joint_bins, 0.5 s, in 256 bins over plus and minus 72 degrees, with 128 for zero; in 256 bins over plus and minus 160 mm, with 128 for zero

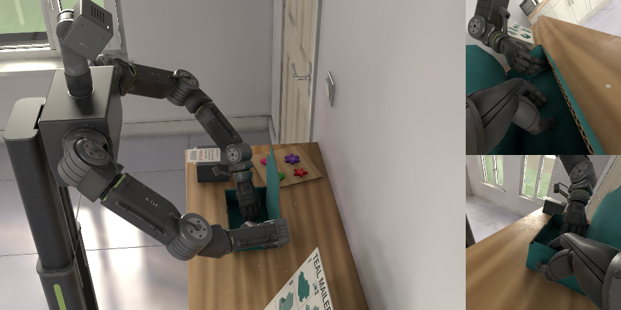R joints 52 21 -76 53 112 -74 -68, 445 -71 30, -45 4 -89, -4 100 7, 10, tips 16 38 101, 17 60 105, 4 62 104, -10 62 101, -24 63 92. L joints 56 36 -93 83 91 -33 -43, 467 73 15, 0 -1 -100, -22 98 -1, 33, tips 13 -20 104, 17 -65 106, 2 -65 105, -11 -66 102, -23 -68 92. Torso joints 894. Base. Camera 364 -1424 1397, 4 80 -60, 100 -6 -2

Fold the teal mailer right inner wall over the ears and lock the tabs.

128 128 128 128 128 128 128 1 126 118 136 128 135 130 127 132 129 128 130 128 128 128 128 128 128 128 128 128 128 128 145 127 135 129 128 127 128 130 126 127 128 128 128 128 128 128 128 128 128 128
